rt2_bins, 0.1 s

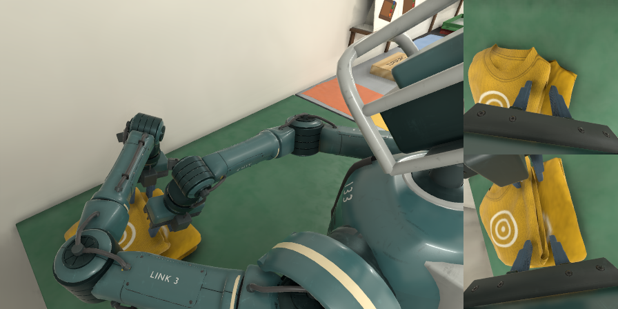R 428 243 75, 40 22 -89, -8 -96 -28, 36. L 558 231 72, 18 19 -97, -9 -97 -21, 36. Base. Camera -24 410 638, 61 -50 -62, -65 -76 -1

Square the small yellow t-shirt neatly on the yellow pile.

0 128 127 127 128 128 128 172 129 128 127 128 128 128 172 128 128 128
